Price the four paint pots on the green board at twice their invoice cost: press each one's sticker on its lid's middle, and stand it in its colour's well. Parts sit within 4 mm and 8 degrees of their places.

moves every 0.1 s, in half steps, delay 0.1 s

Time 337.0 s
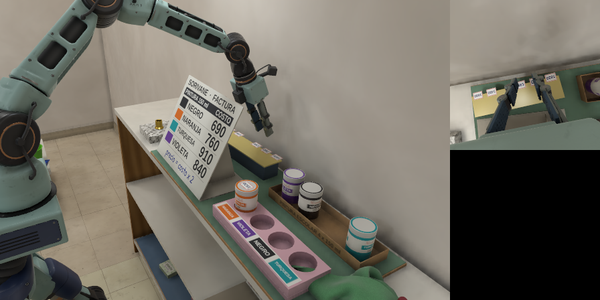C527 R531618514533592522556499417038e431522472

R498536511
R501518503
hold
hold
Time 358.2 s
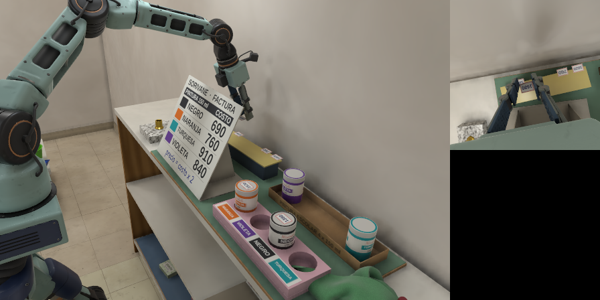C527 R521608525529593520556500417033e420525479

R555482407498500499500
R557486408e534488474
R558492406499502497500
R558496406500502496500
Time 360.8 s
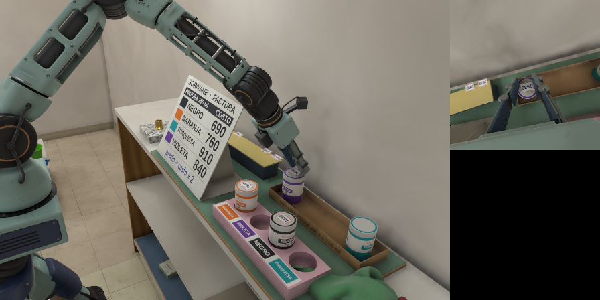C527 R550617457548583528550500413033e443512450

hold
R500500500500500500510
R500500500500500500505
hold
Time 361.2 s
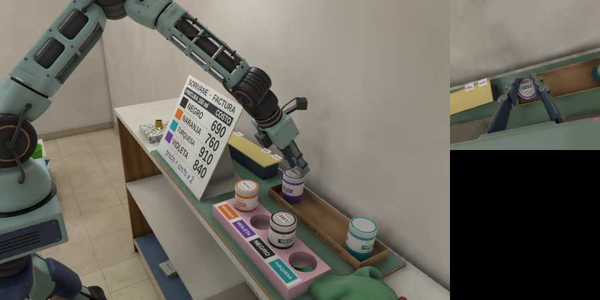C527 R550617457548583528550500413039e443512450

hold
R501498498
R501490498
R498490499501500498500
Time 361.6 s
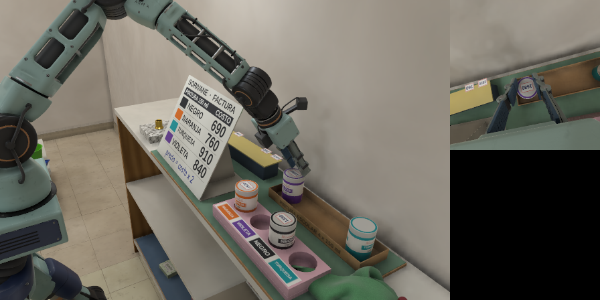C527 R550616457548583528550500413038e443512450

R494496499503500495500
R491502495504500493500
R491504495504500493500
R493504496
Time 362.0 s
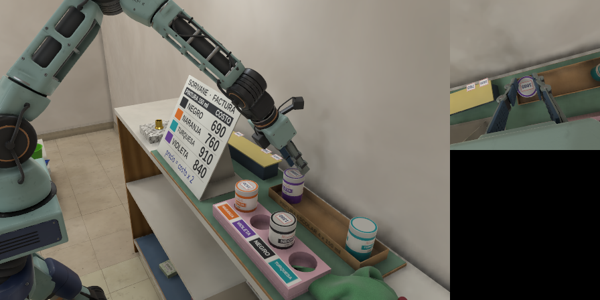C527 R549616456552580530550500413038e442509447

R497502498
R498502499500500500500
R500500500500500500475
hold
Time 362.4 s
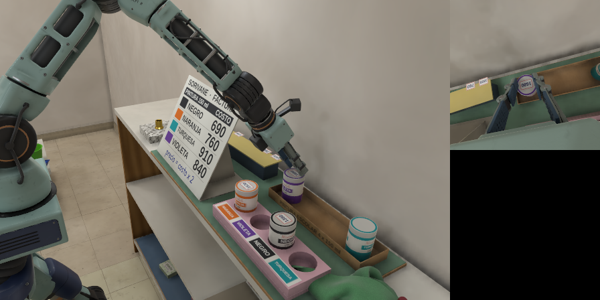C527 R548616456552580530550500413038e441509447

hold
hold
hold
hold
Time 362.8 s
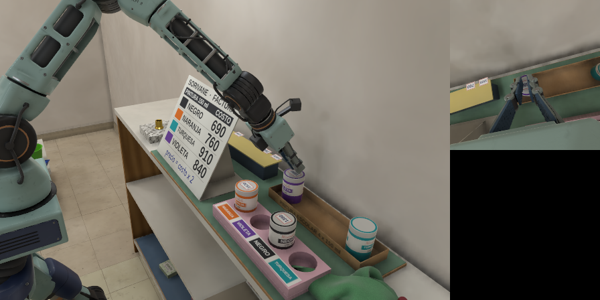C527 R548616456552580530550500413013e441509447

R499502502
R499504502
R500508500
R501510498
R500508500
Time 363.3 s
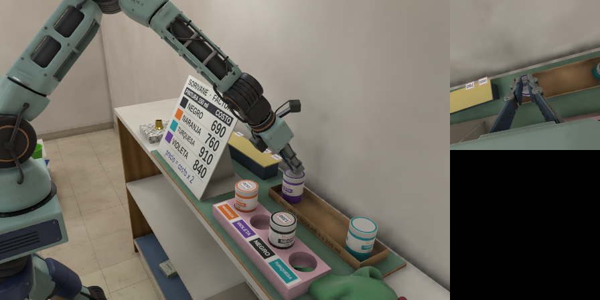C527 R548618456552580530550500413013e442510447

R500506500
hold
hold
R500498500501500498500
R498492499502500497500
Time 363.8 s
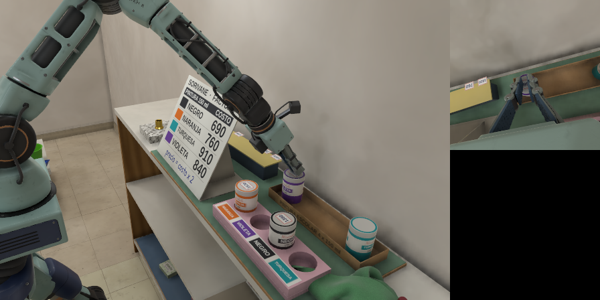C527 R548618456552580530550500413013e442509447

R498490499504500493500
R497492498504500493540
R498496499503500495540
R498498499499500497540
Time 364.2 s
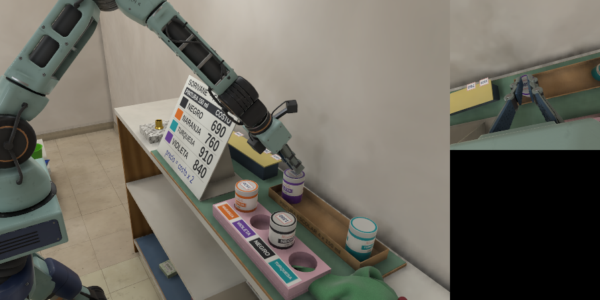C527 R548616456556576532550500413021e441507445

R500500500500500500539
hold
hold
hold
